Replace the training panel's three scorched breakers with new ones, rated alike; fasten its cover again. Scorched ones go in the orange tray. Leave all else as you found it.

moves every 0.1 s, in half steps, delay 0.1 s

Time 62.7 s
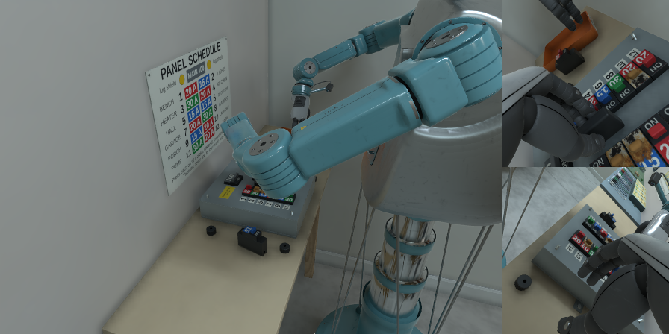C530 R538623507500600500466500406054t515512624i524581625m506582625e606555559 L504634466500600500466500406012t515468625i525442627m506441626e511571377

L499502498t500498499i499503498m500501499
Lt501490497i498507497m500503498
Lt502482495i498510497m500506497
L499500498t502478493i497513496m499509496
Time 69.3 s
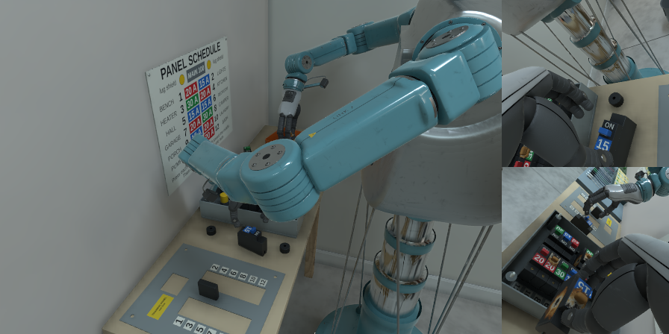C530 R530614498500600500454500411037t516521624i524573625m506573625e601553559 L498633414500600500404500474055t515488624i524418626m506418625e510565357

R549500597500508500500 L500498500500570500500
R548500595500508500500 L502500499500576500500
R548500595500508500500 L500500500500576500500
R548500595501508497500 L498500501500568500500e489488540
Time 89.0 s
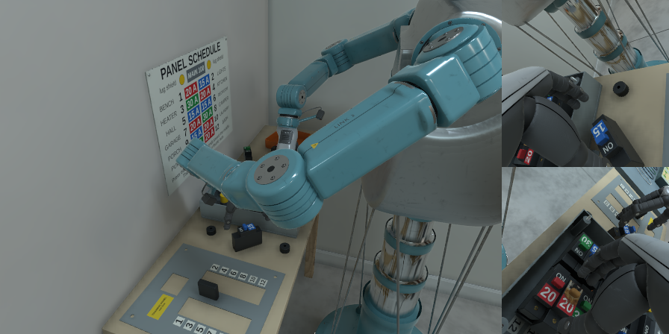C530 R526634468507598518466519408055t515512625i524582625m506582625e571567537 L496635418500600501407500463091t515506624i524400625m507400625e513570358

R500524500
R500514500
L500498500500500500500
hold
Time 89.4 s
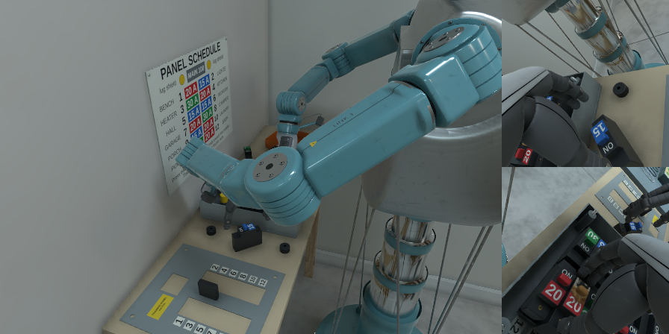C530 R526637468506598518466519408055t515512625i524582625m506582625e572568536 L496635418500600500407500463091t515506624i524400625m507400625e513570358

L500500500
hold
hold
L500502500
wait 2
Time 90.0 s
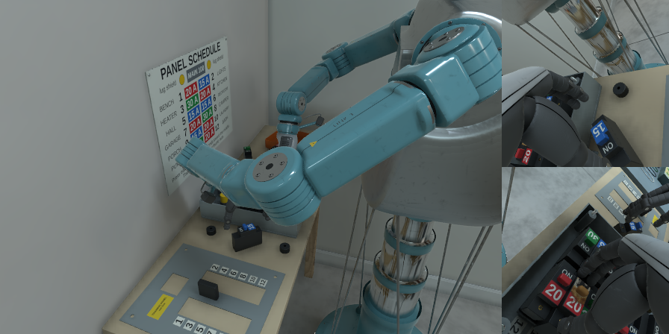C530 R526637468506598518466519408055t515512625i524582625m506582625e572568536 L496635418500600500407500463091t515506624i524400625m507400625e513570358

Rt500501500i500499500 L502500499500498500500i500501500
Rt500505500i500495500m500495500 L502500499500492500500t500494500i500506500m500506500
R499500498 L500500500500482500500t500489500i500512500m500512500e501496487
Rt500505500i500495500m500495500 L500500500500466500500t500489500i500512500m500512500
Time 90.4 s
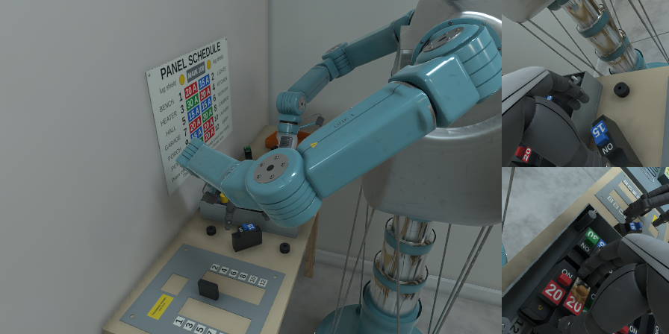C530 R526637468506598518466519408048t515515625i524578625m506578625e572568536 L496635418500600500410500457078t515500625i524407626m507406625e513570357

Rt500504500i500495500m500495500 L500500500500450500500t500490500i500504500m500510500
Rt500504500i500495500m500495500 L502502499500426500500t500496500i500505500m500505500
R501500502t500504500i500495500m500495500 L500500500500408500500t500497500m500503500
Rt501507499i500497499m500497499 L499500498500400500500t500498500i500502500m500502500e537492420
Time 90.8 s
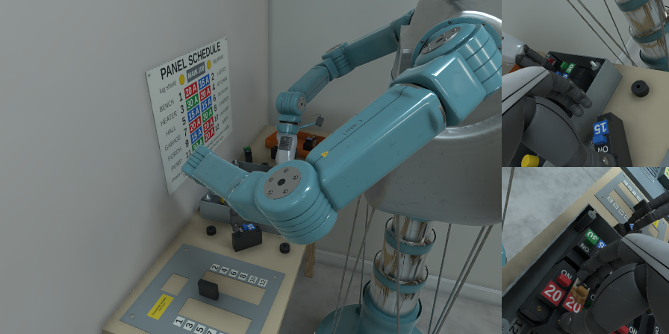C530 R526637467506598518466519408041t515518625i524573626m506574626e572568536 L496635418500600499443499418061t515492625i524416625m506416625e519571344

Rt502522495i499491498m500491497 L500500500500400500500t500486499i500506500m500508499
R501494502t503535489i498484496m499484494 L501500502502402499500t500501500i500501500m500501500e542498440
R501488502t504537486i498481495m499482493 L503500501503402501500t500502500m500498500e557526458
R500484500t504538486i498479494m499480492 L503500501502402499500e569554474
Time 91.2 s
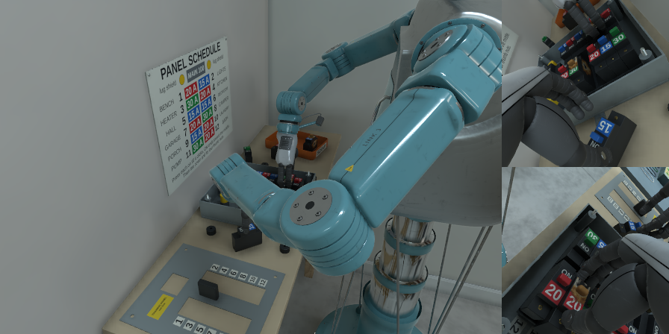C530 R526636468507598518466519408037t515521624i524573625m506573625e572568537 L496636418500600499512499401055t515488625i524418625m506418625e528572332

R500482500m499480493 L500500500500402500500
R500466500 L498500501500400500500e560564512
R500444500 L498500501501398502500
R501420504 L500500500498398501500
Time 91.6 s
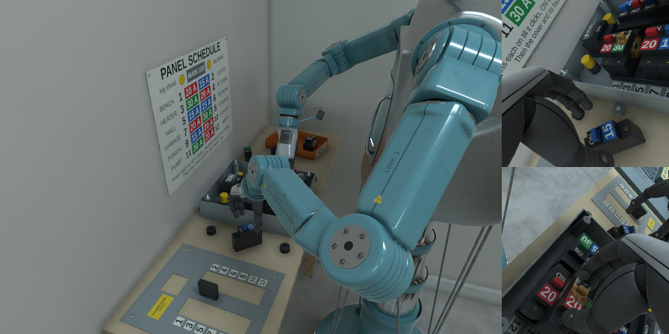C530 R526629468506598518466519408037t515521624i524573625m506573625e571564538 L496635418500600500574500433058t515489625i524417625m506416625e541585333

R503406514500502500500 L498500501498396501500
R507426547498508501500 L496502501498396501500
R514462582494514500500 L498502501498398501500
R520486606492518501500e584476565 L501502502497408499500
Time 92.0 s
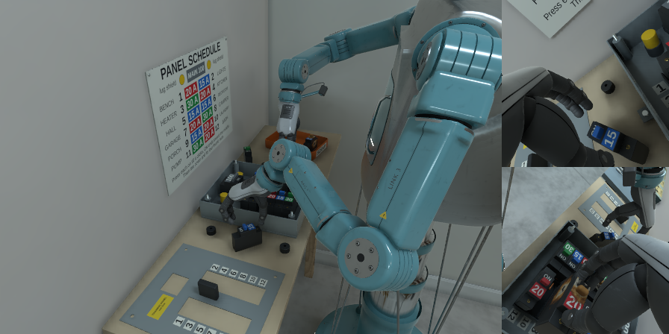C530 R527614477507599516461517409037t515521624i524573625m506573625e577557547 L495635418500600501600500502058t515489625i524417625m506416625e550600352

R522496611494520502500e591476560 L503502503497420499500
R521500609494520502500e591478549 L503508501497450499500
R521500608494520502500e592478541 L503516501497480499500
R521500609495520504500e588476531 L501524502
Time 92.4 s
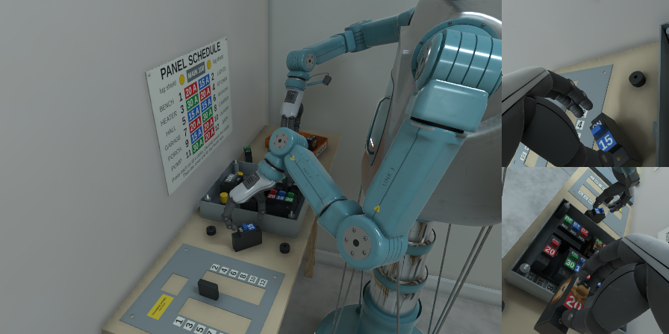C530 R532614500506599510448511415037t515521624i524573625m506573625e597552558 L495637418500600500592500540058t515490625i524417625m506416625e552604365

R522500611495518504500e586478524 L503526501
R520500612495518504500e575474517 L501524502
R520500610495520504500 L500518500
R521500609495520504500 L500512500
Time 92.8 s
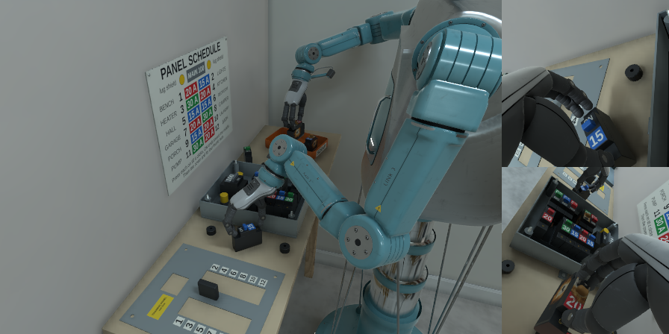C530 R536614524504600505436506423037t515521624i524573625m506573625e614547562 L495641418500600500592500539058t515490625i524417625m506416625e554604365

R521500609495520504500
R520504610495520504500
R520512606497518503500
R515540575499514503500
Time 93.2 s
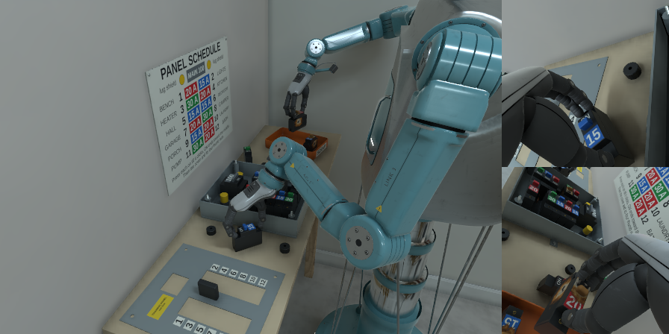C530 R541615547501600500426501433037t515521624i524573625m506573625e623544563 L495642418500600500592500539058t515490625i524417625m506416625e554604365

R508572540
R503576514501502502500
R500556504
R500530500
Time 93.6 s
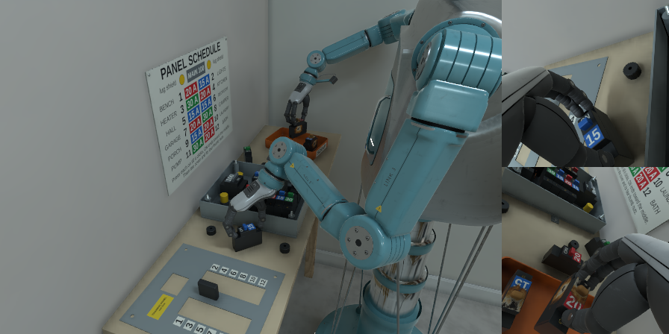C530 R542629553500600500423500436037t515521624i524573625m506573625e621549562 L495642418500600500592500539058t515490625i524417625m506416625e554604365

R501510497
hold
hold
R500514500 L499500498t500499500i500502500m500502500
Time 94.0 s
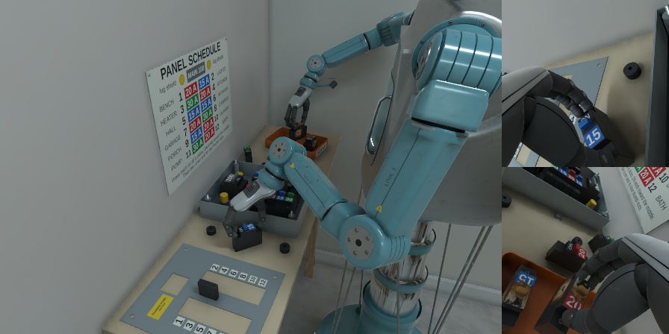C530 R542630552500600500423500436037t515521624i524573625m506573625e621550562 L495642418500600500592500539058t515490625i524417625m506416625e554604365

R500530500t503537487 L497500499t500495500i500505500m500505500
R499540498
R499540498 Lt500496500i500505500m500505500
R500532500t503536487i497480495m500481493 Lt500496500i500505500m500505500
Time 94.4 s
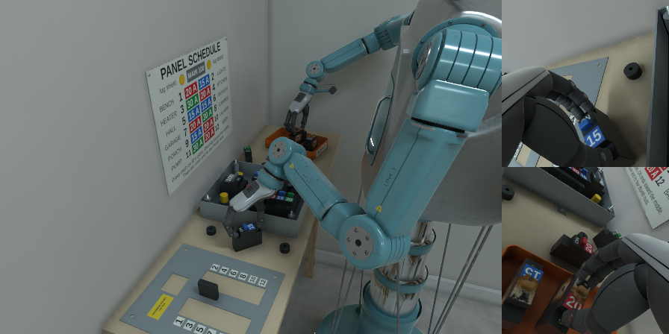C530 R542638552500600500423500436037t515521624i524573625m506573625e619554561 L495642418500600500592500539048t515485625i524422625m506422625e554604364

R500522500e487508499 Lt500496500i500505500m500505500
R500510500 L502500499t500496500i500505500m500505500
R500502500 Lt500496500i500505500m500505500
Lt500499500i500501500m500501500
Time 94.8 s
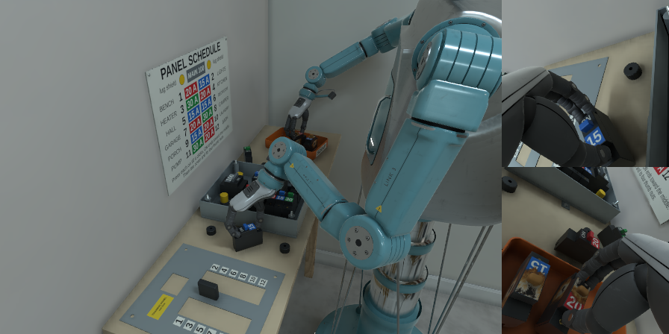C530 R542641552500600500423500436037t514521624i523573625m506573625e617554560 L495642418500600500592500539041t515483625i524427626m506427625e554604364

L501498502t501485497i499506498m500505498
L501488502t502471492i499513497m499511496
L500474500t503463488i498518495m499516494
L500462500t503465488e485496499
L500454500t503464488i498520495m500518494
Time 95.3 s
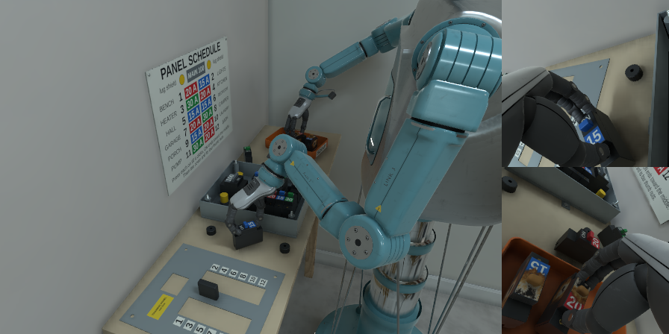C530 R542641552500600500423500436037t514521624i523573625m506573625e617555560 L495639418500600500592500539037t515480624i524427625m506427625e552604365

L498460501
L500470500
L500484500
L500494500
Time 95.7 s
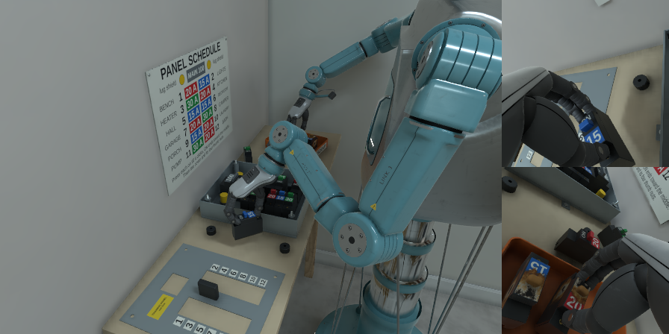C530 R542641552500600500423500436037t514521624i523573625m506573625e617555561 L495631418500600500592500539037t515480624i524428625m507428625e550603365

hold
hold
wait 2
R500504500t501519496i499490498m500490497 L500500500500518500500
Rt500501500i500499500m500499500 L500500500500542500500
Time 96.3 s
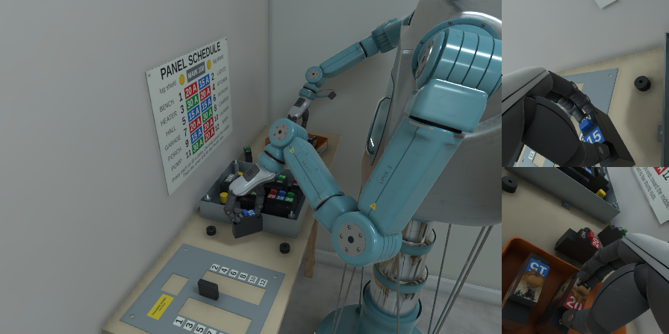C530 R542641552500600500423500436037t514521624i523573625m506573625e617555560 L495631418500600500592500538037t515480624i524428625m507428625e550603364

Rt500499500i500501500m500501500 L500500500500566500500
Rt500499500i500502500m500502500 L498500501500582500500e480464407
Rt500499500i500502500m500502500 L500500500500590500500
R500498500t500498500i500503500m500502500 L500498500502594499500t505464487
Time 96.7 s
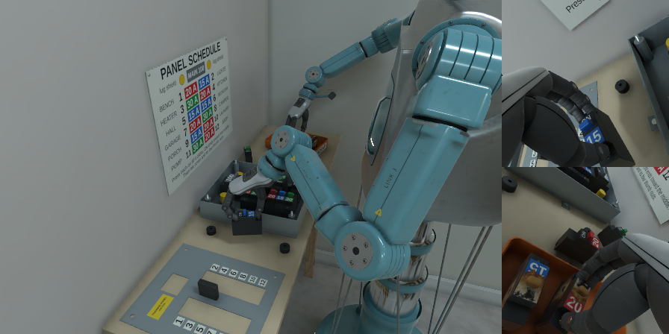C530 R542641552500600500423500436042t514518625i523575625m506575625e617555560 L495631418500600499599500488037t515480624i524428625m507428625e547596347

R500478500t501491499i500508500m500508500 L500498500502594499500
R497456499t501493500 L500498500502592499500
R488442485500494500500i500503500m500504500 L499498498502582499500
R472442465497486499500t500499500 L497494499502566499500
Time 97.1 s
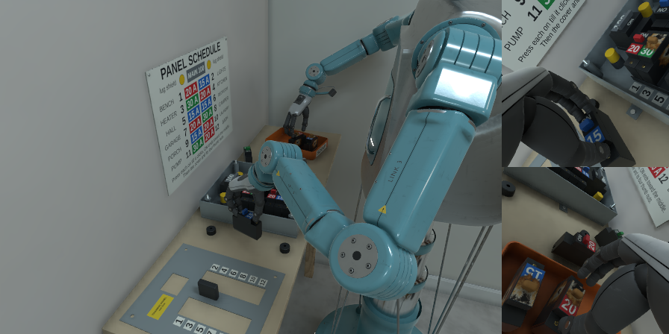C530 R541635552500600500424500435056t515511624i523582625m506582625e619551561 L495631418500600499570500429037t516480624i524428626m507428625e539583333

R452462441497476499500t500501500 L497480499500538500500
R440486424500470500500 L498460501500514500500
R440500424500470500500e427522487 L501436504501504497500
R448506436500474500500e432518485 L503422508501506497500
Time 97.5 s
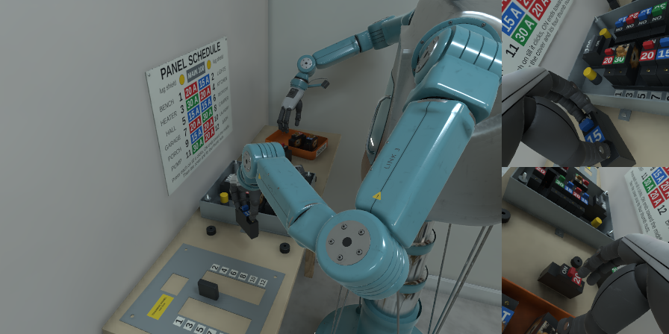C530 R531628539500600500437500423056t515511624i523582625m506582625e608554560 L495625418499600500551500414037t516480624i524428626m507428625e534577330

R467518457500484500500 L509440524500516500500
R483528478500492500500 L513468542500528500500
R495522493 L517486551500536500500
L519496551500536500500
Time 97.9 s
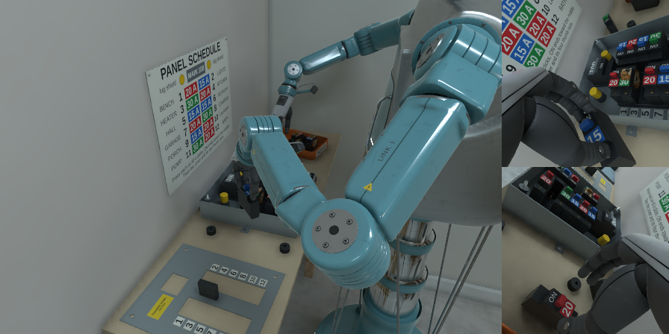C530 R525632531501600500446500416055t515511624i523582625m506582625e600558557 L497614424500600500537500407037t516480624i524428626m507428625e528576336

L518500549500536500500
R500500500 L518500549502536499500
L519498551502536499500
L519500551500534500500
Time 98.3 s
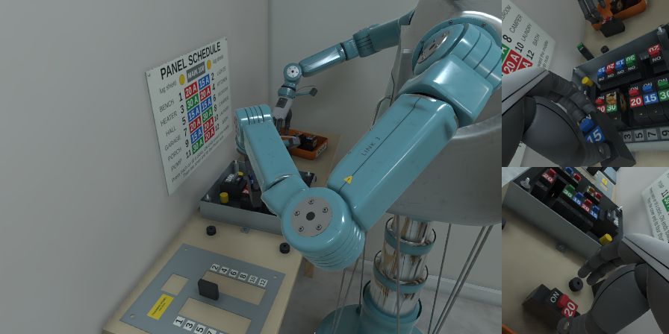C530 R525633531500600500445500416055t515511624i523582625m506582625e600558557 L501614435500600500511500401037t516480624i524428626m507428625e523578345

L519500551500534500500
L518500549500536500500
L516500549500536500500
L517506547500534500500
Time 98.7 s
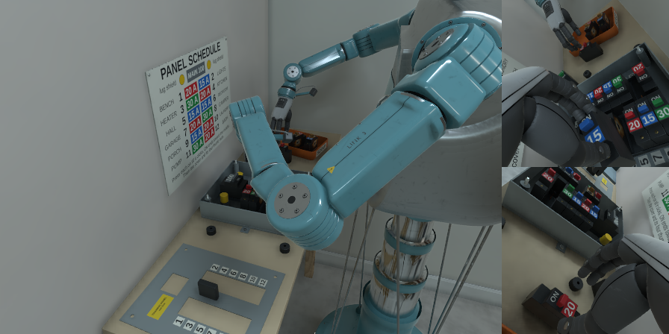C530 R525633531500600500445500416055t515511624i523582625m506582625e600558557 L505614446500600500485500401037t516480624i524428626m507428625e519579357

L513524536502524499500
L508542522502516499500
L503542509500508500500
L501534504
